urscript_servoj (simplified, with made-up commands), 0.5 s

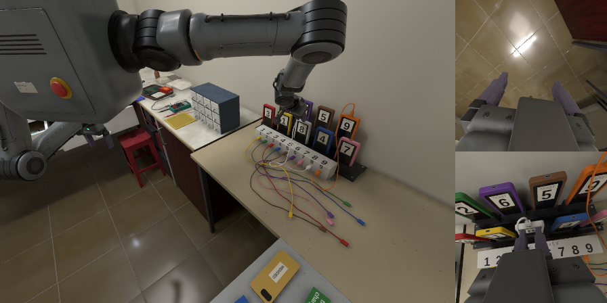R joints 45 97 -82 107 -19 -36 126, 409 -649 199, 52 -45 -73, -65 -76 1, 18. L joints -31 -2 8 129 14 -99 -22, 247 305 85, 0 0 -100, 0 -100 0, 94. Torso joints 486. Base. Camera -455 -503 672, 76 18 -62, 19 -98 -5
right: servoj([0.7799, 1.6965, -1.4380, 1.8707, -0.3351, -0.6285, 2.1997])
right: rq_move(205)
left: servoj([-0.5369, -0.0367, 0.1342, 2.2531, 0.2528, -1.7210, -0.3843])
left: rq_move(0)
set_torso([0.486])
set_base([0.000, 0.000, 0.0000])

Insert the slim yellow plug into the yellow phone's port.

right: servoj([0.7724, 1.8604, -1.3720, 1.9694, -0.6572, -0.3804, 2.1928])
